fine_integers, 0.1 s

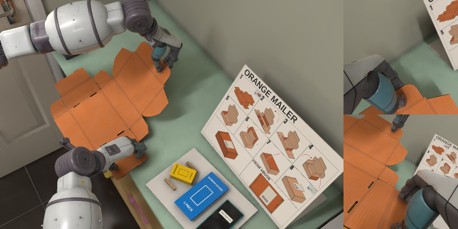R 599 -166 826, 22 6 -97, 95 -23 20, 63, tips 20 16 153, 30 99 155, 6 98 154. L 881 -69 978, -20 4 -98, -95 23 21, 0, tips 21 -45 152, 29 -66 154, 6 -66 154. Base. Camera 259 -704 1932, 42 40 -81, 69 -73 0
59899,-16562,82574,23698,18879,3223,6257,2017,1575,15312,2957,9912,15464,615,9831,15385,88133,-6890,97811,18528,-23596,-2425,47,2137,-4515,15246,2916,-6644,15375,606,-6561,15360,0,0,0

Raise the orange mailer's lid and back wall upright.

60096,-16686,81239,24910,19805,1924,6870,2220,1188,15321,2951,9868,15469,515,10231,15585,86508,-6494,98112,18503,-23564,-2459,0,2253,-5740,14821,2897,-6028,15163,638,-6077,15176,-27,2,0
